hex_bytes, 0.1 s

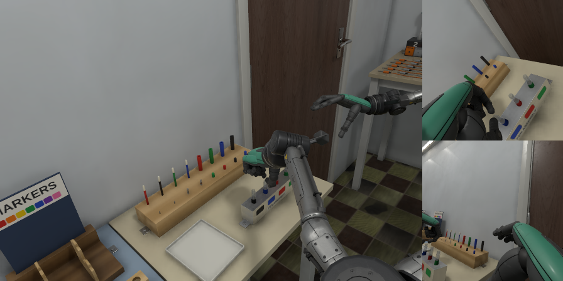R 327 469 855, -78 53 -34, -62 -70 35, 96, tips 15 -12 123, 21 106 124, 4 106 125, -13 107 122, -28 104 102. L 92 520 646, -5 99 9, 37 10 -92, 1, tips 17 -33 106, 19 -56 108, 6 -43 72, -10 -40 64, -21 -40 58. Base. Camera 610, -5 51 86, 100 10 0

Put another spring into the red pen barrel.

8008008008008008000008008008008008008008008008008008008008008008007D97DF7988007FA7C9EDB8007F380080080080080080080D80080080D800800800800800800
